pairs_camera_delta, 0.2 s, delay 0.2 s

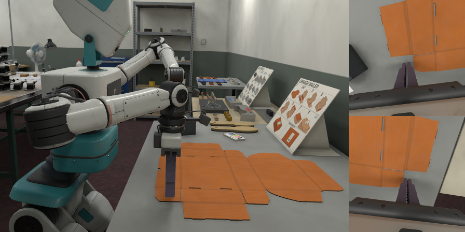R -11 199 848, -3 98 21, -1 20 -98, 3. L -2 90 1317, -2 97 24, -2 24 -97, 4. Base. Camera 421, 2 -97 -22

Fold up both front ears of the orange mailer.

R: position x=+0 y=+15 z=-4 rotation rx=-0.2 ry=+0.1 rz=-0.2 grip=+3 | L: position x=-4 y=+15 z=+0 rotation rx=-0.3 ry=+0.0 rz=+0.0 grip=+3 | base forward=+0 left=+0 turn_left=+0.0
